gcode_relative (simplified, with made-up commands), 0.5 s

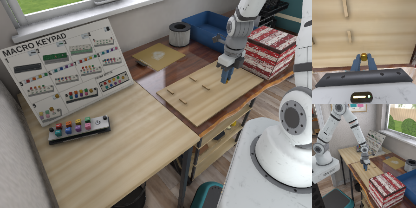R 286 -345 70, 0 -2 -100, -36 -93 1, 21. Base. Camera 202 366 577, 37 -61 -70, -87 -49 -4

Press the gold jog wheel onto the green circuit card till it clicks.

G91 G1 X77.2 Y89.3 Z0.8 A0.2 B-0.2 C14.7 S0.1
